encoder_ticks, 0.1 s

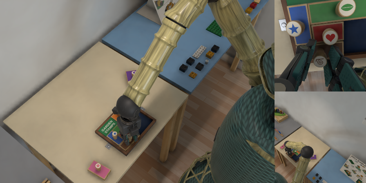R joints 143 0 51 116 -40 -46 110, 519 156 57, 0 1 -100, -58 -82 -1, 27. Torso joints 432. Camera 246 648 1170, 25 -52 -81, -90 -44 0
3673,2049,2629,3369,1588,1525,3302,27,432

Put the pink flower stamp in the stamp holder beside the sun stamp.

3687,2061,2640,3365,1602,1504,3292,27,432
